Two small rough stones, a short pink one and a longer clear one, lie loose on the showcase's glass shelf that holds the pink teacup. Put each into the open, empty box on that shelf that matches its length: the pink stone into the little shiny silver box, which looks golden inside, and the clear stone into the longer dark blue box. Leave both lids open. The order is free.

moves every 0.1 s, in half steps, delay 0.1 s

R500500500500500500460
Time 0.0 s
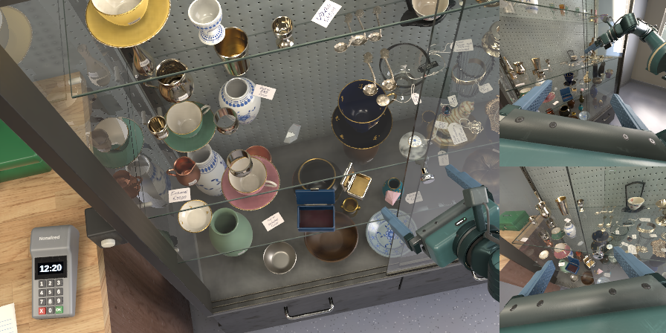C567 R528762345454549574584498554110e626745319 L469769260548507587583529452110e454823166

R498482491498498504460
R492456478495494510460
R489432462493486514460
R490420448492480518460
R491422444492472518462
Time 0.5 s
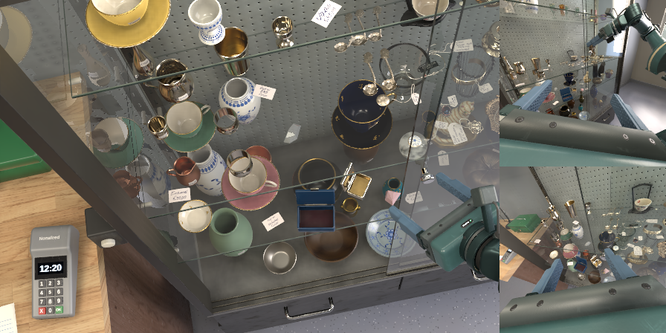C567 R526747336441547565577510563065e627744317 L469769260548507587583529452110e454823166

R493442446491466514500
R489480462492462507500
R480522480494462500500
R464560495495464494500e441616575
R451584498495466494500e415638579
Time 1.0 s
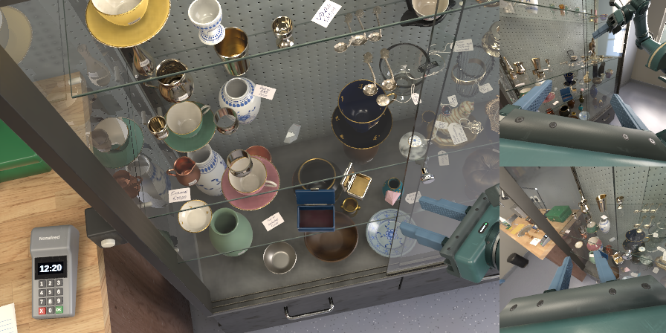C567 R520750329423550540553515584041e622762327 L469769260548507587583529452110e454823166

R444596496490472498500e411646556
R440596489485476505500e423638527
R440594486482480507500e446622502
R440592483479482510500e460614484
R443594480482484510500
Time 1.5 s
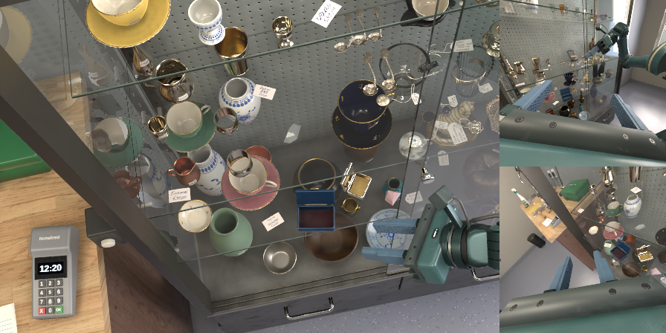C567 R506772327415550518535528589041e605797333 L469769260548507587583529452110e454823166

R447594482489486512500
R454596495497490508500
R461596513502498506500e500572455
R464598526503508503500e499562456
R468602533499516498500e496554459
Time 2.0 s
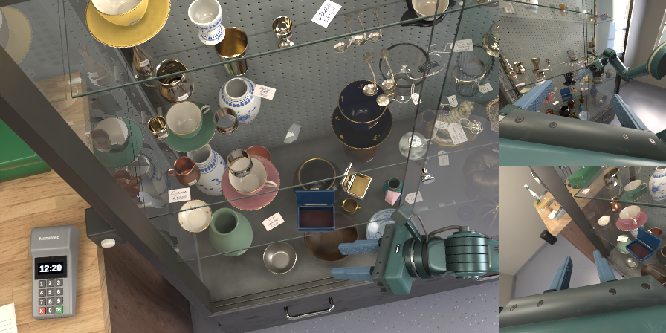C567 R494797327411544512529534590041e603818322 L469769260548507587583529452110e454823166

R472600535498522494500e490546464
R475602529495524491500e483546465
R477594520495522491500e477544467
R479580513495520491500e474540470
R485554505496514493500
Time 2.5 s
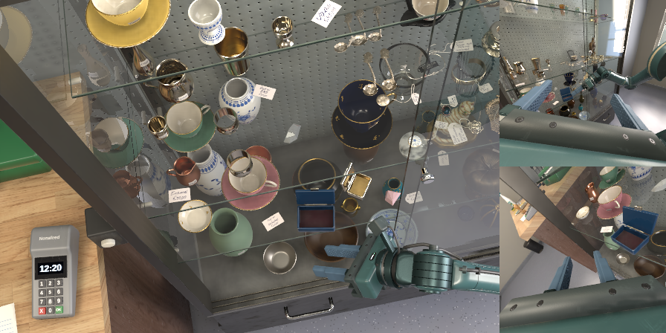C567 R487824334419552527549535580041e599829313 L469769260548507587583529452110e454823166

R493524501
hold
hold
R500498503498502501500
R497494515498508504500
R495490531498514510500
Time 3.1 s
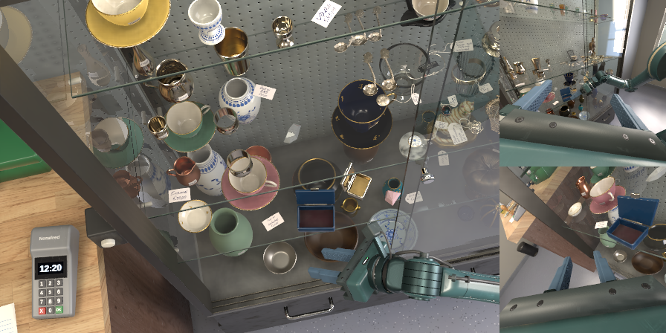C567 R486825336420551531553536577041e597831312 L469769260548507587583529452110e454823166

R492484549499520514500
R490480562499526520500
R488476569498528523500e468526475
R489478570498530523500
R491476572500530524500
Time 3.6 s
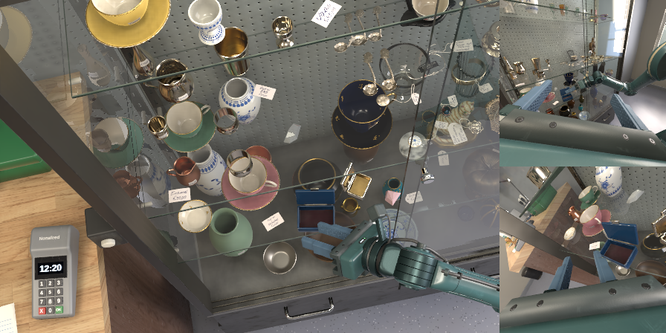C567 R484820351421539547561547564041e590836307 L469769260548507587583529452110e454823166

R489478570501530526500
R494480566501528523500
R496484562501526523500
R500488558501524523500
R503492553501524523500e454520463
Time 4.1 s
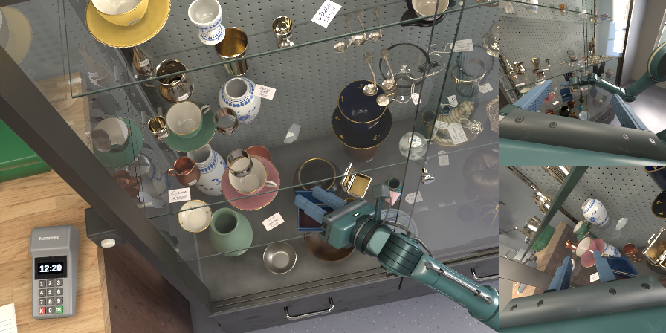C567 R482816368428523566563560549041e579841301 L469769260548507587583529452110e454823166

R508494549503524521500
R511498546501524523500
R514500549501524523500
R516500552503524521500
R513498558503524519500
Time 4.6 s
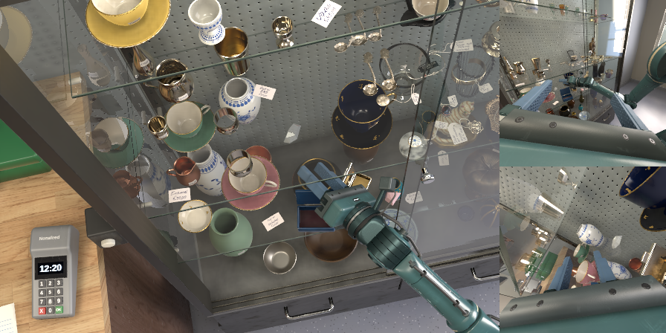C567 R485815382441509580559572536041e568845292 L469769260548507587583529452110e454823166

R508496564502524517500
R500496567499522511500
R494496563498518504500
R490498562498514501500e437472515
R487502561497514500500e438468517
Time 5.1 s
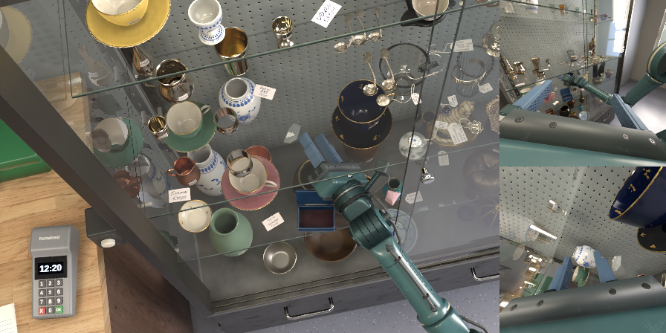C567 R485815400456505590559577525041e551840292 L469769260548507587583529452110e454823166

R484508561495516497500
R484512564495520494500
R482520558492522491500
R478524554490522488500
R477528541488522484500
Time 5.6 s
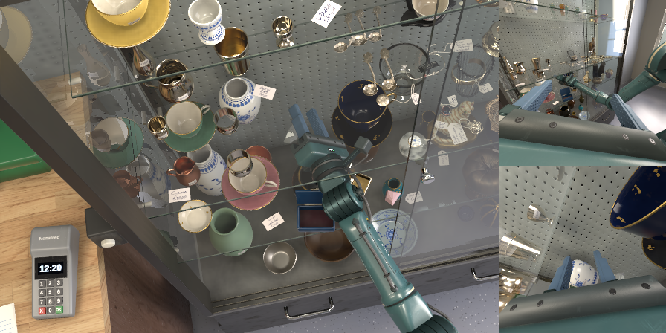C567 R479820415473514595567573508041e532827297 L469769260548507587583529452110e454823166

R481530530486520481500
R484532519486518478500
R491532514486516475500
R495532507488510474500
R498530504486506472500
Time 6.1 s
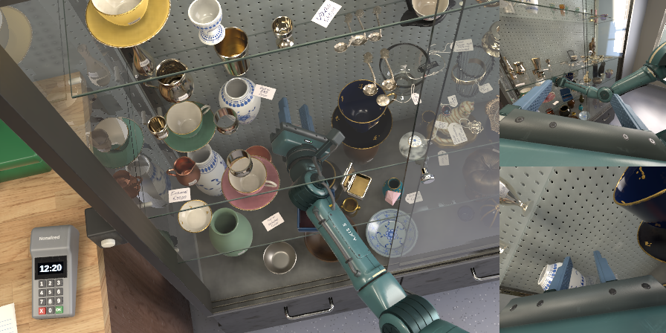C567 R476827418489528595580559492041e525815304 L469769260548507587583529452110e454823166

R500532500485500473500
R503528500485496473500
R503526497486494475500
R502522499488492476500
R500518497491492481500
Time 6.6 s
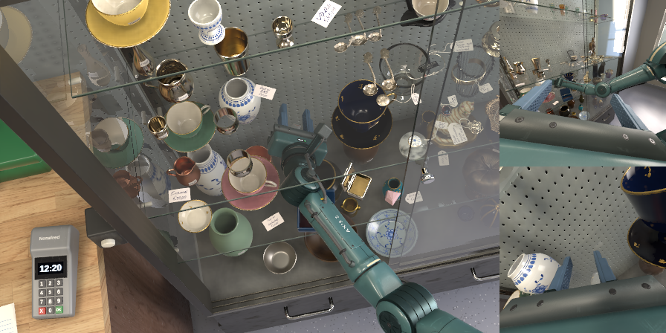C567 R476834418494542590593536489041e524810307 L469769260548507587583529452110e454823166

R500514497494494487500
R500508497496498493500
hold
hold
R500504497496496495500
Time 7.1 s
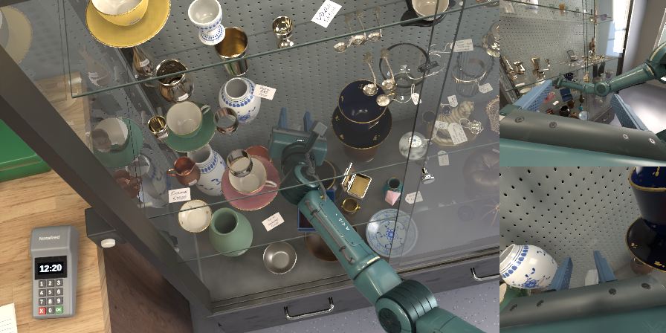C567 R476836417494545589595531490041e524809308 L469769260548507587583529452110e454823166

R498508494494494490500
R496514490491492487500
R496516490490492485500
R496516490490492485500
R496512490491492487500
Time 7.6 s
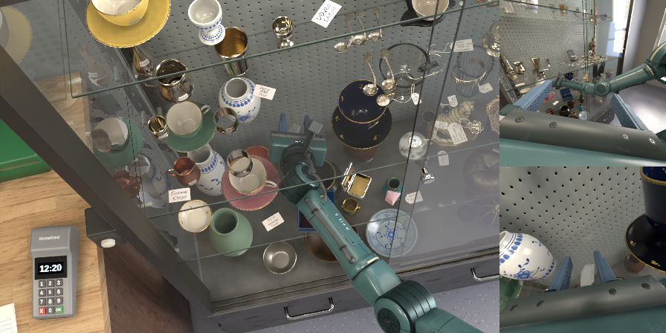C567 R475839415494552585598520495041e524809308 L469769260548507587583529452110e454823166

R496512490491492489500
R498512491491492489500
R499512493491494489500
R499512493492494491500
R498508494492494494500
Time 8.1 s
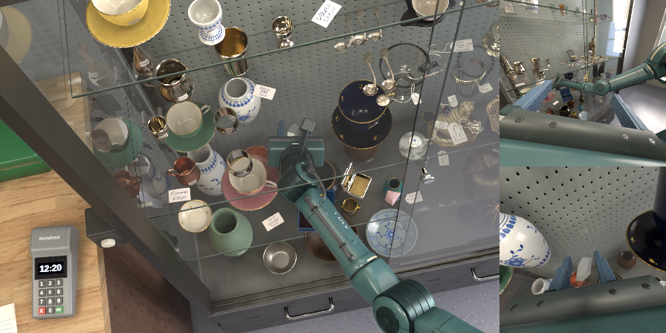C567 R474842412493560580599510501041e523808308 L469769260548507587583529452110e454823166

R499506496
R500502497497498497500
R502502499499500498500
R500498500
R500498500500500500477
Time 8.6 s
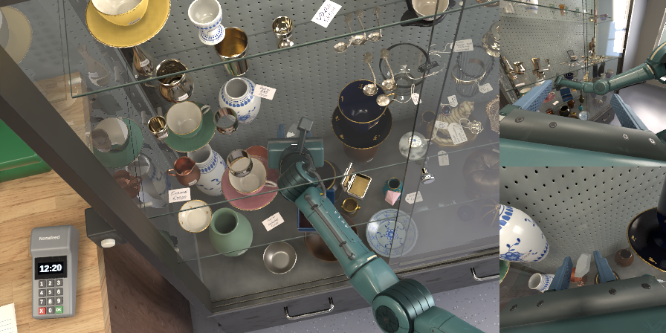C567 R474843412493561579600508502041e523807308 L469769260548507587583529452110e454823166

hold
hold
hold
hold
R500506500500500500497
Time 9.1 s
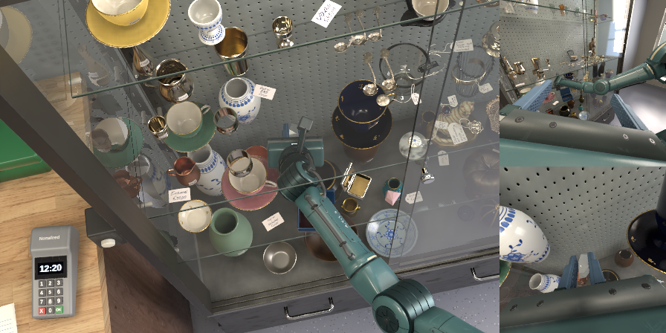C567 R474842412493561579600508502020e523807308 L469769260548507587583529452110e454823166

R500504500
R500498500506500500500
R500492500510500502500e494510484
R500490500508500501500e494508487
hold
R500500500
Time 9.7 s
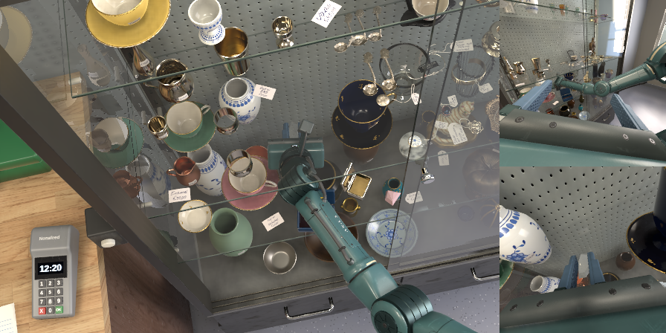C567 R474841412493557582600509503019e522809306 L469769260548507587583529452110e454823166

hold
R500498500501500502500
R501496504502504506500
R499496508505508512500
R499492511506510513500
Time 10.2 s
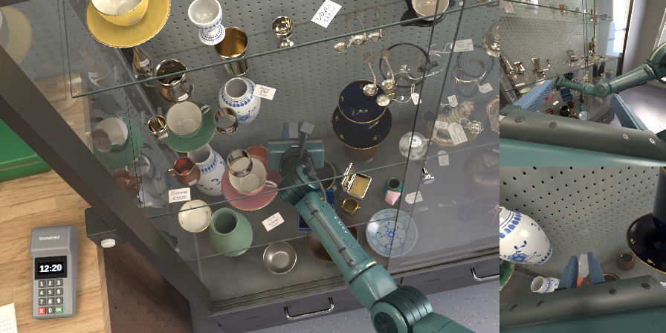C567 R474840413493555583599513500019e522809306 L469769260548507587583529452110e454823166

R499490511507510515500
R501488510507510518500
R501488510509510519500
R501486510510512521500
R499484508511512522500
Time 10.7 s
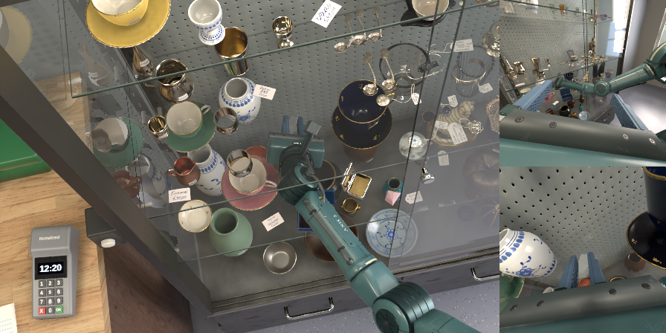C567 R474838415493549587596526493019e523809307 L469769260548507587583529452110e454823166

R500482506510512523500
R498478504511510525500
R497474503512508526500
R497474500514506525500
R499472498514504525500
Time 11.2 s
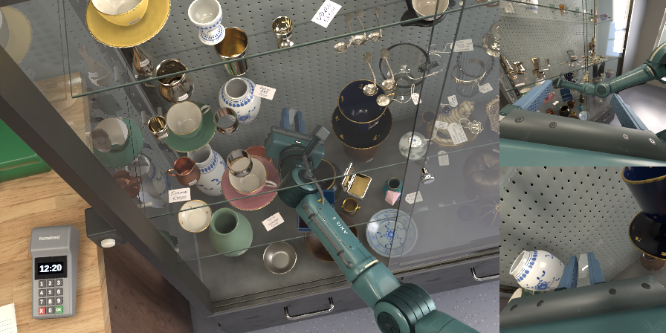C567 R474832417492537593586550487019e524811305 L469769260548507587583529452110e454823166

R500468497515500527500
R505466496514496528500
R506468495514490528500
R512468490515486524500
R517468483516484521500e514540464
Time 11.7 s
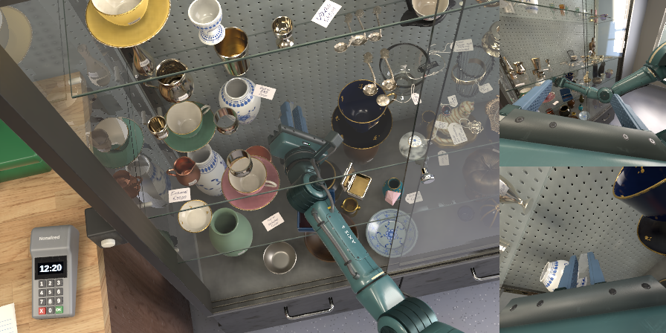C567 R476823416481522596572570499019e526820299 L469769260548507587583529452110e454823166

R522468470514480519500e528550462
R526470459513478515500e550562470
R525474446512478511500
R521478439508480509500
R516484436505482506500
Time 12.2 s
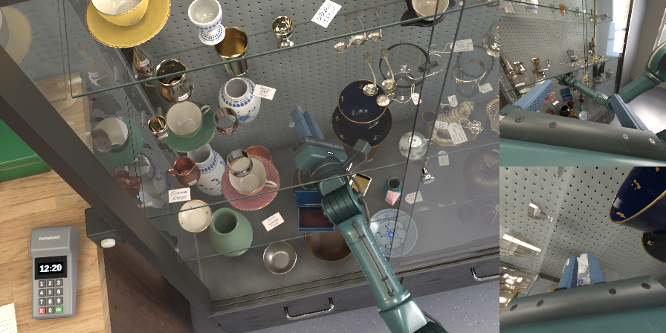C567 R482816404462508592560577519019e539835292 L469769260548507587583529452110e454823166

R514492437505484503500
R513498439506486500500
R511500440504486499500
R507502441505486493500e552524481
R503504442505482488500e555520490
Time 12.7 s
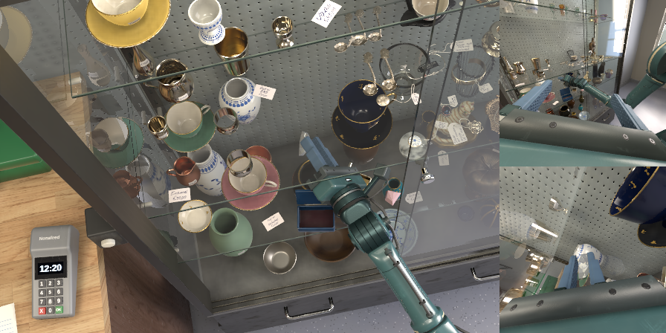C567 R485815390451504587557577529019e555844286 L469769260548507587583529452110e454823166

R495504449506480482500e559512507
R492504454507480478500
R490504461507482475500
R490504467507482475500
R489502469509480474500
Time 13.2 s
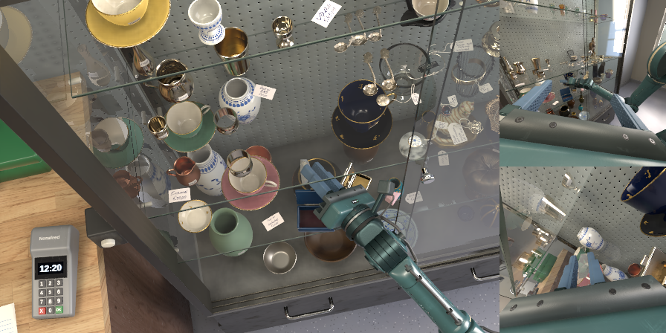C567 R483816377437510577565561545019e569845291 L469769260548507587583529452110e454823166

R494504471510480475500
R495504473510482475500
R495506473512482477500
R496508474513482475500
R497510476513482475500e537482534
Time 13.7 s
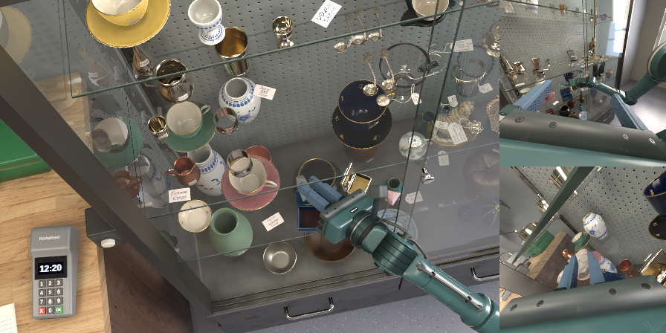C567 R482817369428518567567541562019e581841301 L469769260548507587583529452110e454823166

R497510476513480475500e537478534
R497512476513480478500
R499516477514480477500
R499518480514480477500
R500520484514480477500
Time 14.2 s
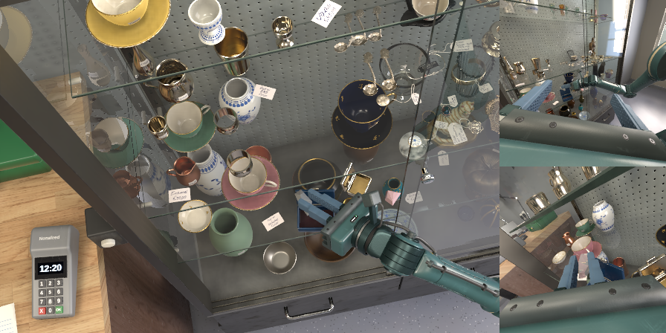C567 R481820363422526556561518577019e591834310 L469769260548507587583529452110e454823166

R500522484514480480500
R499526487514480480500
R501530492514482480500
R502530496513484481500e524456537
R502530496511486485500e522458534
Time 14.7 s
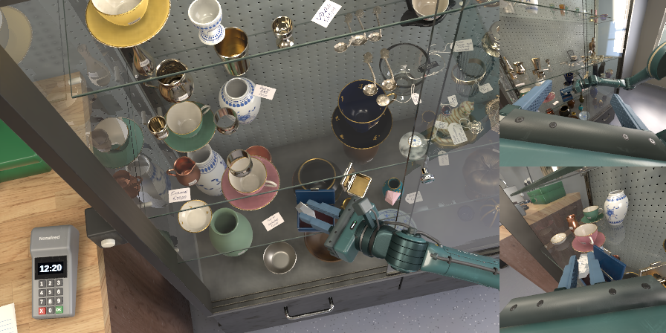C567 R481826361419533548550499586019e598825318 L469769260548507587583529452110e454823166

R502522499506488489500
R502518499503492492500
hold
R500504500502498499500
hold
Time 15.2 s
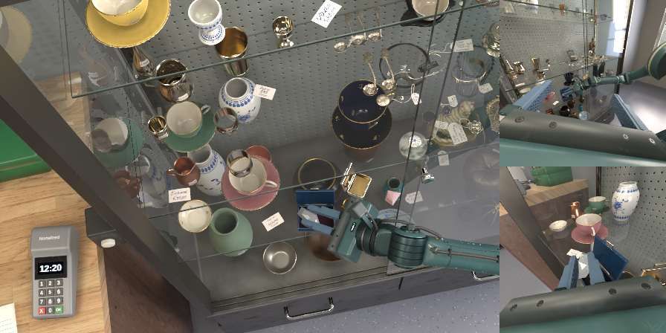C567 R481831360418537544543491590019e600820322 L469769260548507587583529452110e454823166

hold
R501506502502498499500e502486509
R502512506503496495500e506476516
R504514507505496493500e506476516
R504514505505496493500e505480512
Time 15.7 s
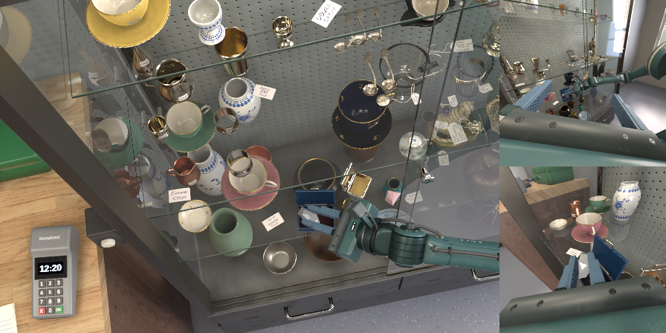C567 R482833361418539542541487590019e601816324 L469769260548507587583529452110e454823166

R504512502505496493500e504486507
R504514502e502492506
R501510502503498497500
R501506502
R500502500502498499500
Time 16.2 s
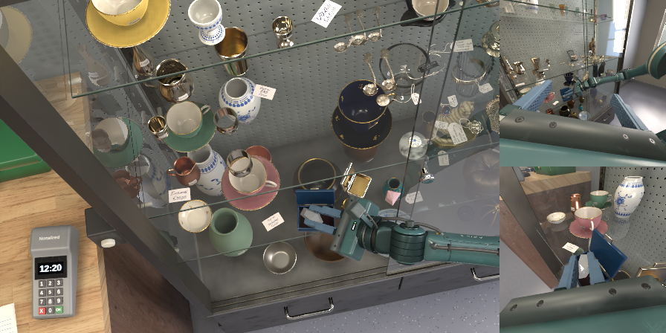C567 R482835362419540542538483591019e601814326 L469769260548507587583529452110e454823166

R500502500500500500505
R500500500500500500500
R500500500
hold
hold
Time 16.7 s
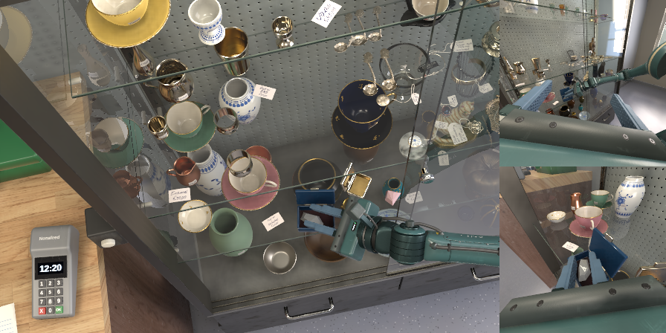C567 R482835362419541542538483591024e601814326 L469769260548507587583529452110e454823166

hold
R502496499500504500500
R506492498500510500500
R507490496500514503500
R510488496500516503500
R513488499500520503500
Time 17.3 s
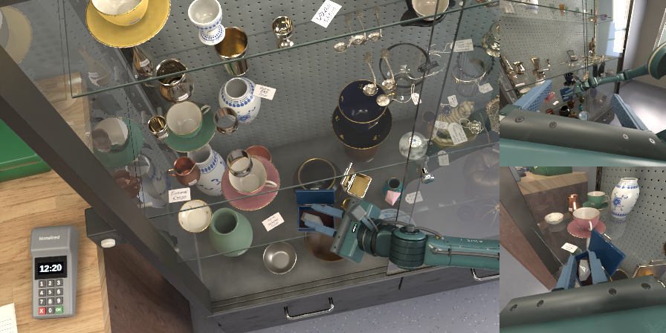C567 R483834361421540547545484588024e601818323 L469769260548507587583529452110e454823166

R517486501500526503500
R517488501500530503500
R520488504503532503500
R522488507503532503500
R523488509501532504513e474538467
